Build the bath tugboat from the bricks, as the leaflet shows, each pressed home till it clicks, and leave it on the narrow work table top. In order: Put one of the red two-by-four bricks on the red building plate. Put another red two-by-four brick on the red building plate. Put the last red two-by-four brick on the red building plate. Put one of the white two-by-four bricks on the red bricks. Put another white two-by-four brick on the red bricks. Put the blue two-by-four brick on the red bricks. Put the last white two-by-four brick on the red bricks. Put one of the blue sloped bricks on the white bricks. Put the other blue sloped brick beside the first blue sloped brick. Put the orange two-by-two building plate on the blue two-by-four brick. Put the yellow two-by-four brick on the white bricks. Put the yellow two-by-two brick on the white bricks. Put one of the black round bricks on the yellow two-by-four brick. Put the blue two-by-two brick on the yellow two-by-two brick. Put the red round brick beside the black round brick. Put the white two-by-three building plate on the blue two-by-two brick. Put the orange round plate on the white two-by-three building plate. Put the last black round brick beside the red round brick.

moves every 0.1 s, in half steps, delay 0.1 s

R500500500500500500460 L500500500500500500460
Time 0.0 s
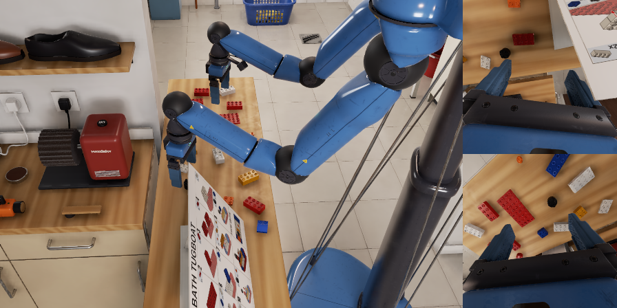C541 R488711572500600500468500405094e562674548 L464711473500600500468500405094e535678446

R506500491501498502460 L502504506500496500460
R512500479501496504460 L506510518500492500460
R524502458502492506500 L519524536500484500500
R538502433503486510500 L533538553500474500500
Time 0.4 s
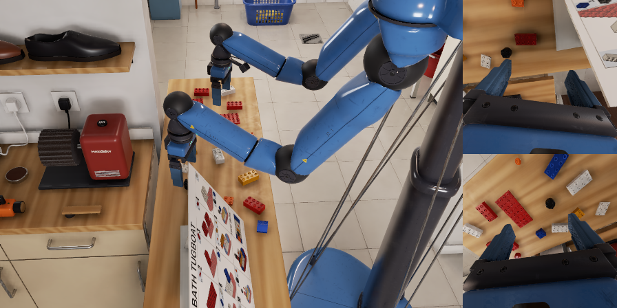C541 R491711567497600501471500404079e566677545 L465714477500600500475500403081e536678447

R544498414503478515471 L554542555500472500468
R543492402502472516500 L579538544501474502500
R538486399502470516500 L597530518501482502500
R530480402502468516500 L604518494502492499500
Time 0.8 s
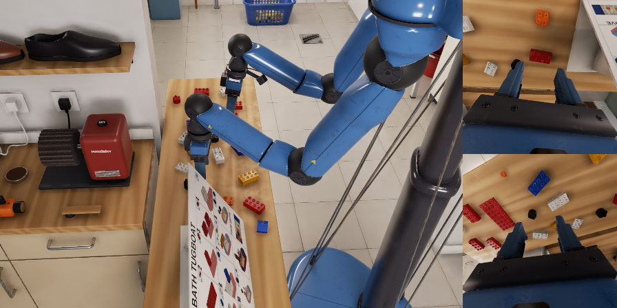C541 R500710546485599502491500400050e581684537 L482722486499600500493500400050e549683447

R519476407501464514500 L606508475502500499500
R509470414497464512500 L603500462500506500500
R502466422495464511500 L599496453500508500500
R497462428497462510500 L596496448499510498500
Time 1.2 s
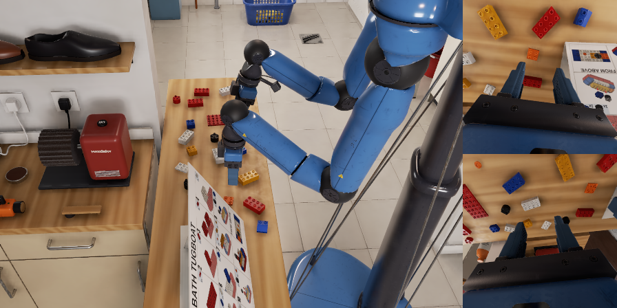C541 R503703527475597496518500402050e587685533 L504723478499600500491500400049e568688435

R500458426497462512500 L592494443499512498500
R509450420493466515500 L586492435500514497500
R525444418492472516500 L582492426500514497500
R540440419491480519500 L576492420500514500500
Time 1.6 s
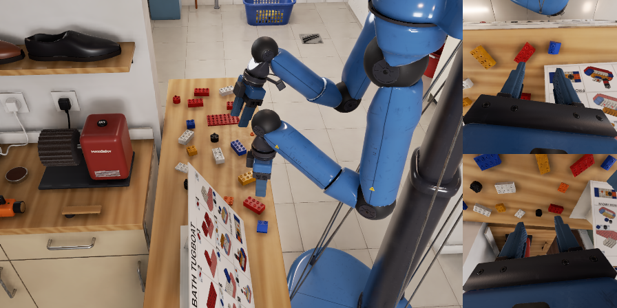C541 R505692510467593485542500409050e587685530 L524721464500600500481500402049e588686422

R554442428490490520500 L565490416500516500500
R565448443488502518500 L555488416499516498500
R556460462491508514500 L540492432497514500500
R539476479494508509500 L523498456497508500500
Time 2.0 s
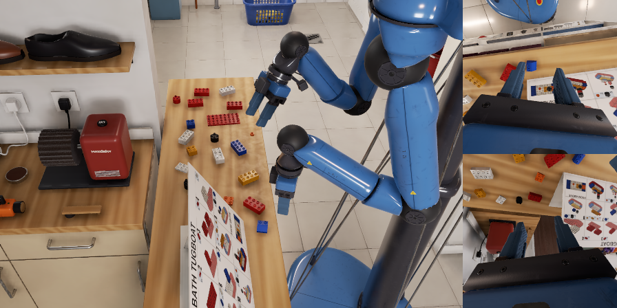C541 R517681497455586478544501410050e596687529 L536719447500600501470501405049e608680418

R520488490496506505500 L511502477499504498500
L501502492
hold
hold
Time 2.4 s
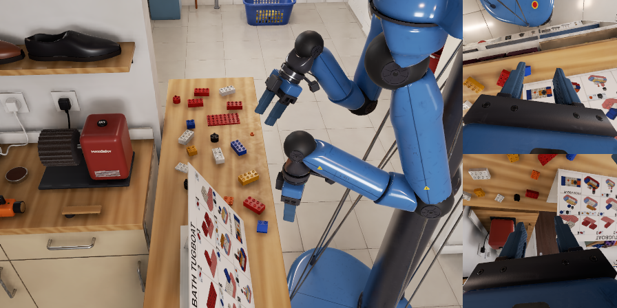C541 R520679496452585478541500409050e599687530 L537719444500600500468500405049e611679419

hold
B500498504
B499494513
B499487525
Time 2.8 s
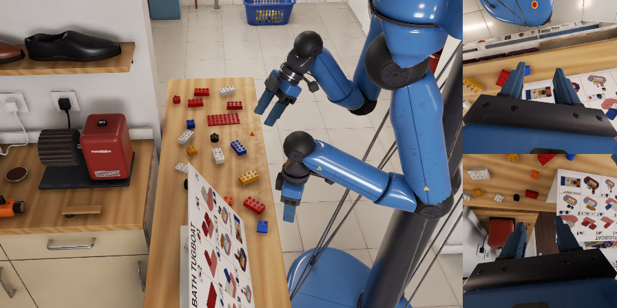C541 R520680494453585478543500410050e598687530 L538719443501600500470500405049e612679420

B499481537
B499475548
L502498506498500501500 B498471558
B499467566
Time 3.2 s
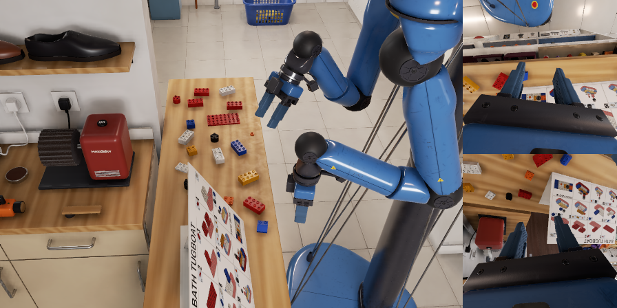C541 R522680491456585471555500417050e594687538 L547719443500600500484500401049e624679431

B499464570
L499500498 B499463573
B499463575
B499464573
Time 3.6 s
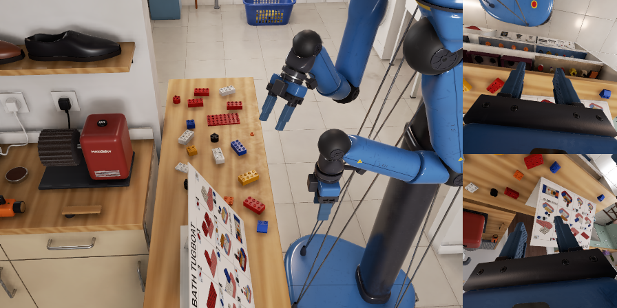C541 R526679487464585462573500431050e586687548 L561719445500600500506500400049e639679450

R498500501 B499465569
B499469562
B499473554
B499478544
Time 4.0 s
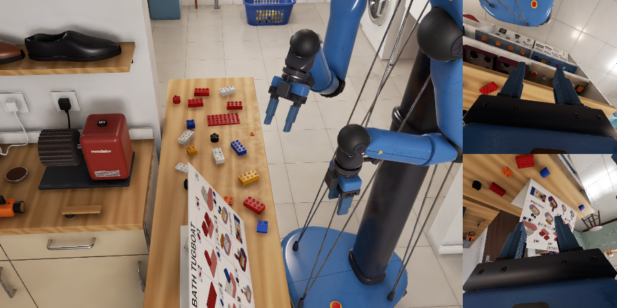C541 R529679484472585456584500446050e577687556 L572719450500600500525500403049e647679469

B499483534
B499490521
B500496509
hold
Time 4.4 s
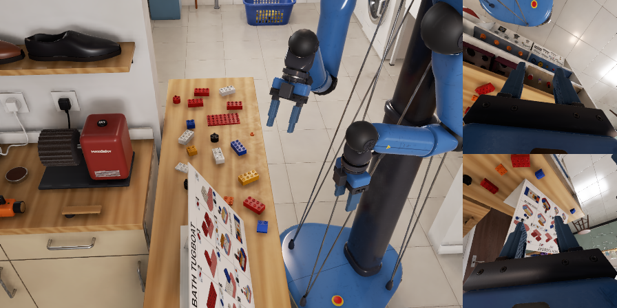C541 R531679483475585454588500453050e573687558 L576719452500600500532500405049e650679477

hold
hold
hold
hold
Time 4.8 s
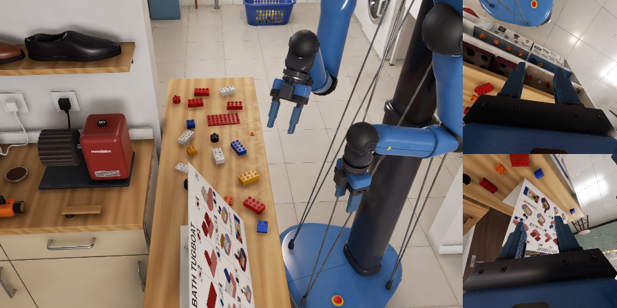C541 R531680482475585454588500453050e573687558 L576719452500600500532500405049e650679477

R492502506500504500500
R480506507502510499500
R458514501503520498500
R438520496505528496500
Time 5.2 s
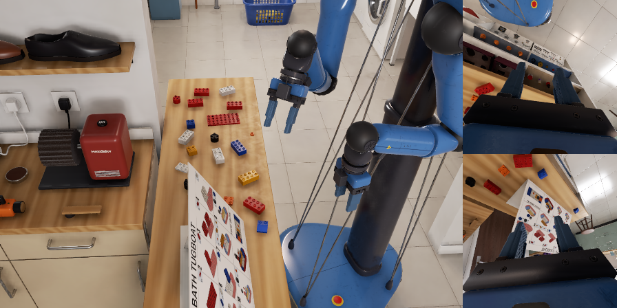C541 R526681484472586457584500445050e572687557 L576719452500600500532500405049e650679477

R424522494506534495500
R415524492506536495500
R415524492506536495500
R417524491505538494500
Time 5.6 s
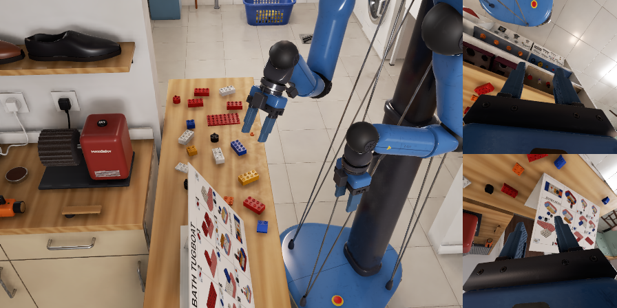C541 R508687482466589470567500425050e565685549 L576719452500600500532500405049e650679477

R421524493504538495500
R426526497504536495500
R432528502504536495500
R438530510504538495500
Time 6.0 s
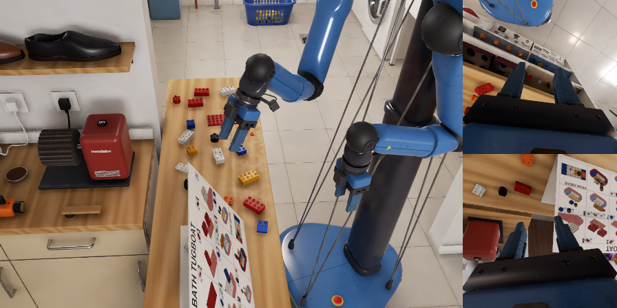C541 R491693481464591483543500410050e557682542 L576719452500600500532500405049e650679477

R447532516503538493500
R454534521503536493500
R464538529503536493500
R471540536501536494500
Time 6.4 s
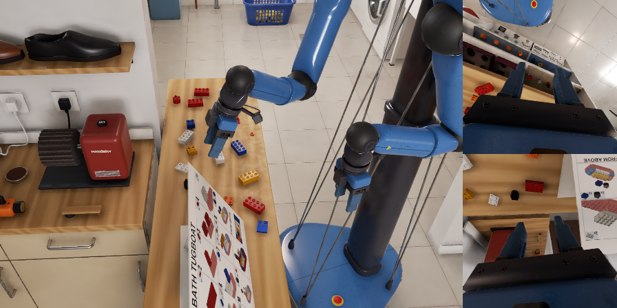C541 R481701486466594495515500401050e552680540 L576719452500600500532500405049e650679477

R479542540500536493500
R484544546500538493500
R493548552500536493500
R501550559500536493500
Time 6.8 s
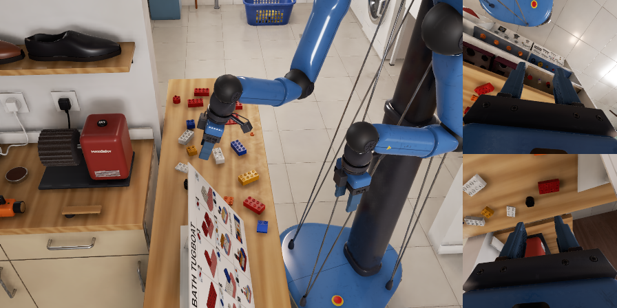C541 R477711496471596504487500401050e551681543 L576719452500600500532500405049e650679477

R503550562498536494500
R506550563498536494500
R505548555498536494500
R505546548498536494500
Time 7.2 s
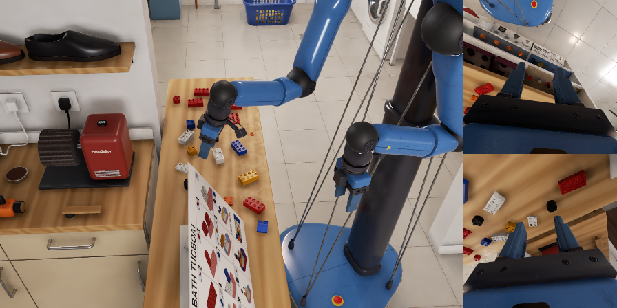C541 R478722510478597510460500408050e554683549 L576719452500600500532500405049e650679477

R503544538497538492500
R501542529495538494500
R498538518496536495500
R499534508496536495500
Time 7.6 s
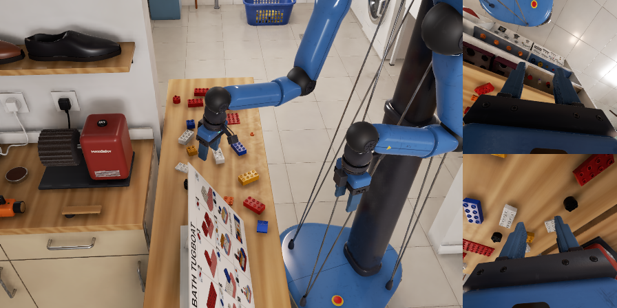C541 R479732516486598512436500423050e554683551 L576719452500600500532500405049e650679477

R496528498495536496500
R495526489494536495500
R492524476494536495500
R493520466495536496500
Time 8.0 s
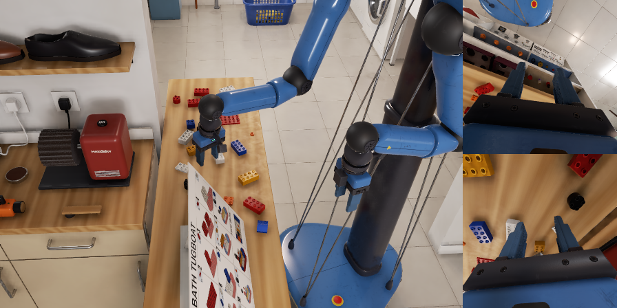C541 R477738514493599511417500445050e550682549 L576719452500600500532500405049e650679477

R491516457493536497500
R488516449493536497500
R488514447493536497500
R489512444492536499500
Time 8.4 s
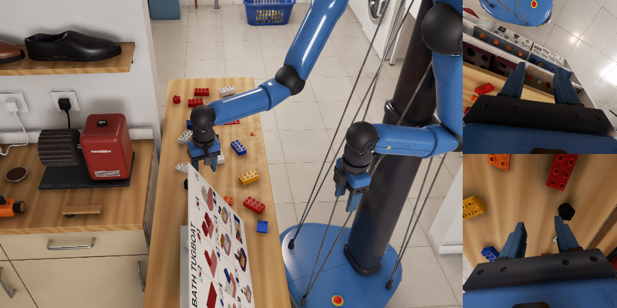C541 R475742503498600508405500470050e542677543 L576719452500600500532500405049e650679477

R488512442492536499500
R486512443492536499500
R487512448493534500500
R490510453493532500500
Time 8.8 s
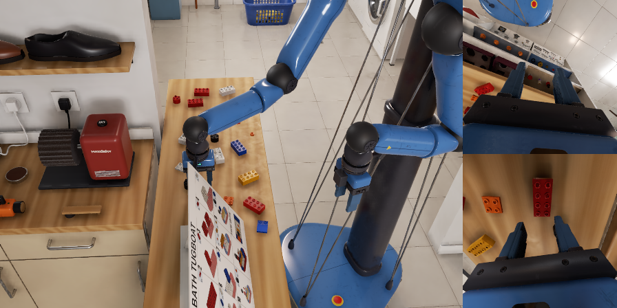C541 R472745491500600503400500497050e535671535 L576719452500600500532500405049e650679477

R491506464496524501500
R495504479496514501500
R499502491
R500500497
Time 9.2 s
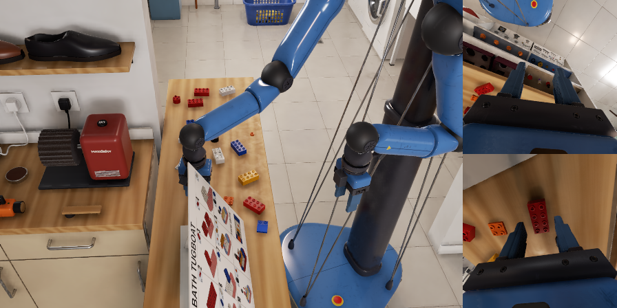C541 R471746485500600500400500510050e533668532 L576719452500600500532500405049e650679477

R500498500500500500500
hold
R500502500
R500508500
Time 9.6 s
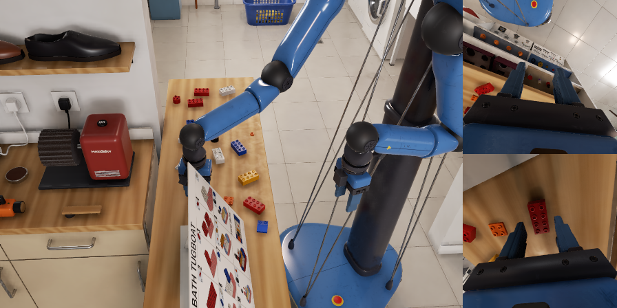C541 R471746485500600500400500510050e532668532 L576719452500600500532500405049e650679477

R500516500
R500522500
R500526497
R500524497
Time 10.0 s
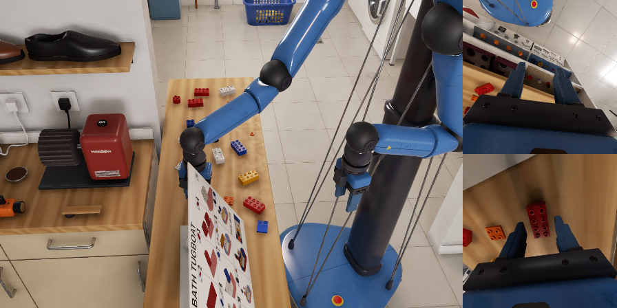C541 R471751485500600500400500510050e531666531 L576719452500600500532500405049e650679477

R500520500500500500460
R500512500500500500460
R500506500500500500460
R500500500498500501460
